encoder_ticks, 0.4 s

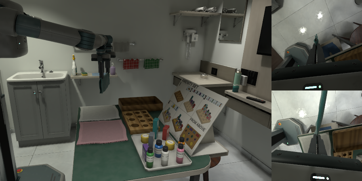R joints 77 -2 -89 77 76 -89 7, 589 136 209, 0 0 -100, 95 -30 1, 4. L joints 75 47 -84 90 -100 85 -64, 649 326 210, 0 0 -100, 95 -30 0, 4. Torso joints 885. Base. Camera 521 -1298 525, 21 94 -28, 98 -22 2
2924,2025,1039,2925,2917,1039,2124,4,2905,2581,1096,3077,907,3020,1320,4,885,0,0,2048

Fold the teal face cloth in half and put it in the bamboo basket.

2924,2026,1040,2926,2917,1039,2127,0,2906,2580,1096,3077,907,3021,1319,2,886,0,31,2048
